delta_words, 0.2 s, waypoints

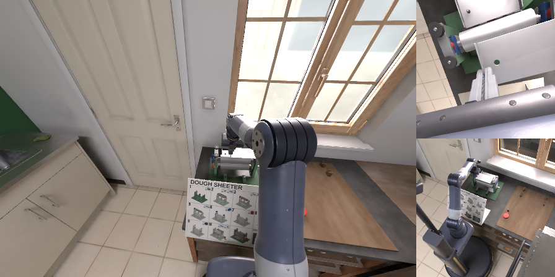R 126 534 563, 2 99 16, 100 -1 -7, 2. Base. Camera 798, 0 61 79, 100 0 0

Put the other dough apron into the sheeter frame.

R left 37 down 79 near 22 tipaway 1 ccw 2 close 2 B500500500
